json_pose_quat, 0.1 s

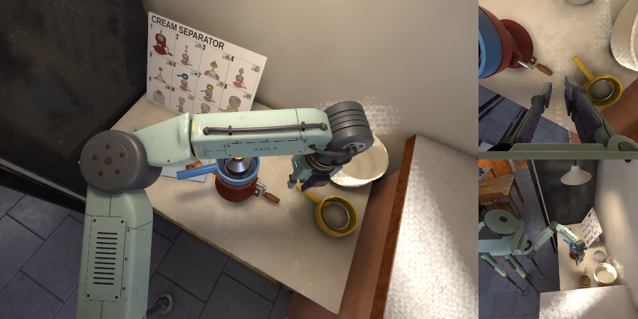R 735 -56 160, -2 2 -100, 66 -75 -2, 23. Base. Camera 473 -26 690, 38 23 -90, 58 -81 4
{"arm": {"position": [0.735, -0.056, 0.160], "rotation": [0.010, -0.936, -0.352, 0.005], "gripper": 0.023}, "base": [0.000, 0.000, 0.000]}

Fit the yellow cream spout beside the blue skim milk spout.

{"arm": {"position": [0.738, -0.107, 0.134], "rotation": [0.004, -0.936, -0.352, 0.005]}}
